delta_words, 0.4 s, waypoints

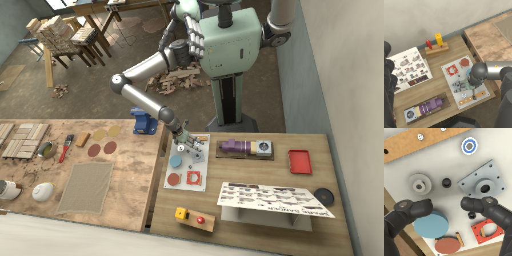R -248 998 472, 5 100 -1, 92 -5 -38, 30, tips 0 -26 129, 23 103 129, 0 22 131, -23 103 129. L -124 380 507, -35 61 -71, -83 15 53, 126, tips 0 76 145, 23 -74 147, 0 -74 147, -23 -74 147. Base. Camera 1087, -18 85 49, 98 21 0

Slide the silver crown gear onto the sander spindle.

R left 52 down 41 away 5 cw 7 tipleft 1 close 6t500502500i500499501m500497499r500499501 L right 0 tipaway 0 B500500500
